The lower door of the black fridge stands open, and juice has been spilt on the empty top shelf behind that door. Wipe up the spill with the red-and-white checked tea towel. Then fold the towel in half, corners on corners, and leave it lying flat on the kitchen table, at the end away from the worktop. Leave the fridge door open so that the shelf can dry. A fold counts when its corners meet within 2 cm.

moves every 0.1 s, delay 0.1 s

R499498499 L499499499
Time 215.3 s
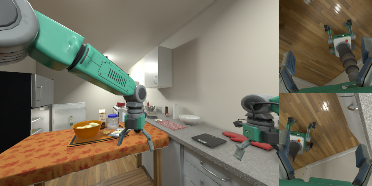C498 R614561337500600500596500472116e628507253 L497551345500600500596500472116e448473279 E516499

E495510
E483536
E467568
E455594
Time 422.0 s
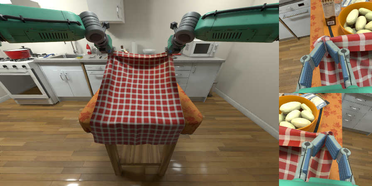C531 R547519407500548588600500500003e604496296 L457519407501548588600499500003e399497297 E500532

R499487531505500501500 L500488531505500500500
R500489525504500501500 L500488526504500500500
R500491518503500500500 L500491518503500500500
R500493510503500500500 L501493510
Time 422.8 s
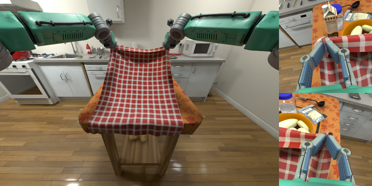C531 R547514424500541591600500500003e591501302 L458513424501541591600499499003e411501303 E500532

R500498499
hold
hold
hold
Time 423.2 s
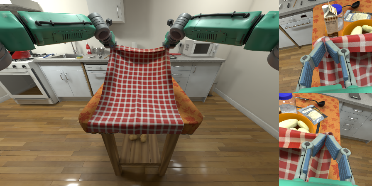C531 R546514424500541591600501500003e591501302 L457513424501541591600499499003e411501303 E500532

hold
hold
hold
hold
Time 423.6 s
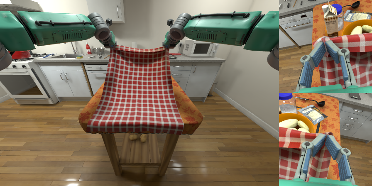C531 R546514424500541591600501500003e591501302 L457513424501541591600499499003e411501303 E500532

hold
hold
hold
hold
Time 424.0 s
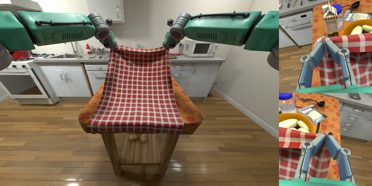C531 R546514424500541591600501500003e591501302 L457513424501541591600499499003e411501303 E500532

hold
hold
hold
hold
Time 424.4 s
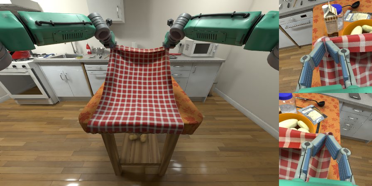C531 R547514424500541591600501500003e591501302 L457513424501541591600499499003e411501303 E500532

hold
hold
hold
R500498500 L500498500
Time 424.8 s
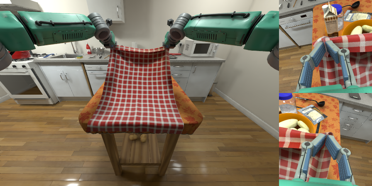C531 R547514424500541591600501500003e591501302 L457513424501541591600499499003e411501303 E500532

R501498502501500500500 L500498502
R501499506502500500500 L500499504502500501500
R501499508502500499500 L500499505503500501500
R501498510503500499500 L500499506503499500500
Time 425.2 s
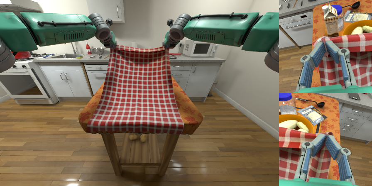C531 R547514426500540592600501500003e590502303 L458513426501540592600500499003e413502303 E500532

R502498510503500500500 L499499506503499500500
R502498510503500500500 L500499506
R502498509503500500500 L500498506502500500500
R501498506 L500498503502500500500
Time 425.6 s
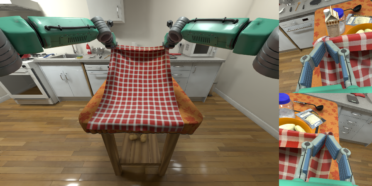C531 R548514431500537593600500500003e586505305 L457514429500537593600500500003e415503305 E500532

R501498503502500500500 L500498501502500500500
L500498499
hold
hold
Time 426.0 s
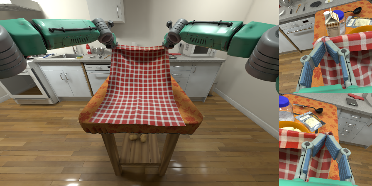C531 R548513434500534594600500500003e583506306 L458514431500535594600500500003e417504305 E500532

hold
L500498498
hold
R500498496
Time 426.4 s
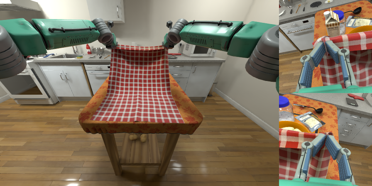C531 R548513434500534594600500500003e583506306 L457514431500534594600500500003e417504305 E500532

hold
hold
hold
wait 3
R500498499 L499497498
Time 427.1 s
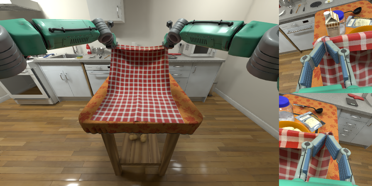C531 R548513434500534594600500500003e584506306 L457514431500534594600500500003e417504305 E500532

R500497501 L499497499501500500500
R500496503501500500500 L499496501
R500496504502500500500 L499495501502500500500
R500495504502500500500 L499494501
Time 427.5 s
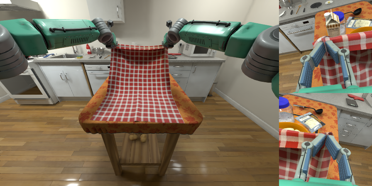C531 R548513436500534594600500500003e581507306 L457513432500534594600500500003e417505305 E500532

R499495504502500499500 L498495501502500500500
R500496502 L499496500
R500497501502500500500 L499497500
L500497499
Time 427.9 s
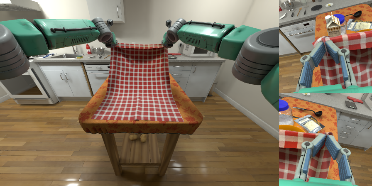C531 R547511438500532595600499500003e577509308 L457511433500532595600500500003e418505305 E500532

Le505508504
R501498496500500500500
hold
hold
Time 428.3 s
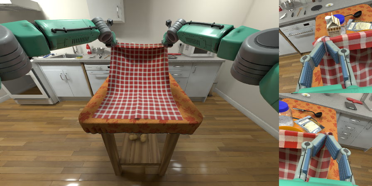C531 R547511439500531595600500500003e576509308 L457511433500532595600500500003e418506306 E500532

hold
hold
L500498496
R501499496
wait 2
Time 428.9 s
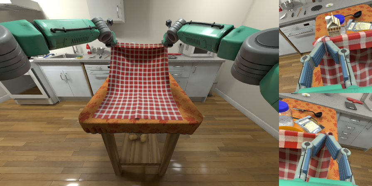C531 R548511439500531595600500500003e576509308 L457511433500531595600500500003e418505306 E500532

hold
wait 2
R500501492498500500500 L499501495499500500500
R499503487496501500500 L499503492497500500500
R499505479494501500500e514497498 L498505488494501500500
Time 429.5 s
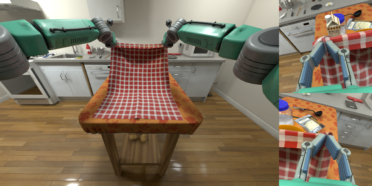C531 R547512437501533594600500499003e577509307 L457512432500533594600500499003e417505305 E500532

R498509472492501500500 L498508484491501500500
R499512467489501500500 L499512481489501500500
R498514463487501500500 L498514478488501500500
R497517462487502501500 L498517475488501500500
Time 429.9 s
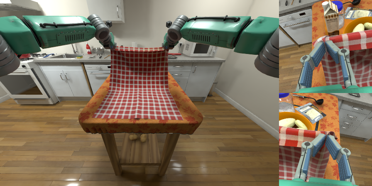C531 R547517426502545589600500498003e587504304 L456516426502545589600500498003e413504304 E500532

R497520462487502501500e515496495 L497520472488501500500
R498522461487501500500e516499496 L498523468488501501500e483502497
R498524460486500500500 L498524464487501501500e482502496
R498525459485500501500 L499524460485500500500e485501495
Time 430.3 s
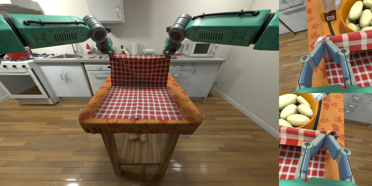C531 R546526409504560580600500496003e596500300 L455527413503560580600500496003e405502301 E500532

R498525458483500501500 L499524458484500500500e487501495
R498525458483500501500 L499525458483500501500e489502496
R498525458483500501500 L498524458483500501500e490502497
R498524458483500500500 L499524458483500500500e491503498
